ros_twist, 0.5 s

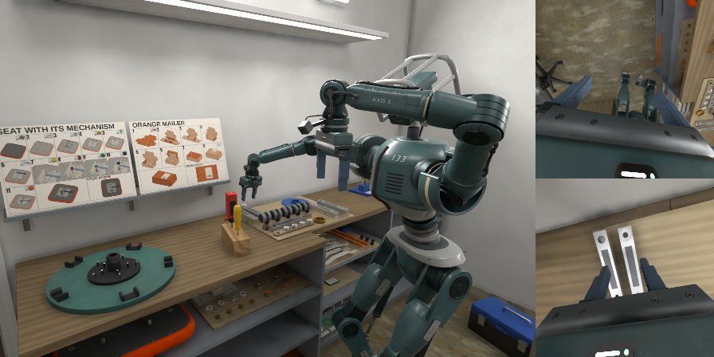R 458 -653 887, 9 -23 -97, -92 -38 1, 53. L 431 213 1202, 0 0 -100, 0 -100 0, 110. Base. Camera 794 935 1408, -26 -93 -25, -96 26 1

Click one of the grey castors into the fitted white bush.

right_twist: {linear: {x: -0.046, y: 0.232, z: 0.052}, angular: {x: 0.06, y: 0.02, z: -0.01}}
right_gripper: {position: 0.053}
left_twist: {linear: {x: 0.000, y: 0.000, z: 0.000}, angular: {x: 0.00, y: 0.00, z: 0.00}}
left_gripper: {position: 0.110}
cmd_vel: {linear: {x: 0.000, y: 0.000}, angular: {z: 0.000}}
